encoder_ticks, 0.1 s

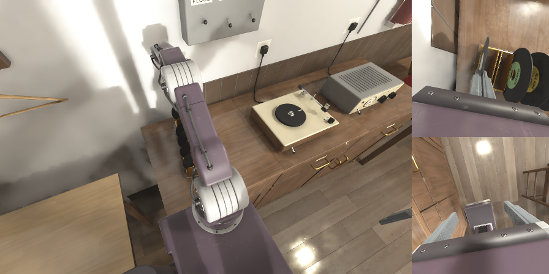R joints -12 34 83 0 63 12, 477 -98 218, 0 0 -100, 0 -100 0, 110. L joints 88 55 55 14 72 -101, 140 681 171, 23 -3 -97, -15 -99 0, 1. Torso joints 777. Camera -30 69 779, 24 53 -82, 91 -41 0
1913,2432,2994,2048,2767,2183,110,3045,2671,2675,2205,2865,899,1,777

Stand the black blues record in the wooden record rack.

1913,2431,2994,2048,2767,2182,110,3045,2679,2699,2208,2833,891,0,777
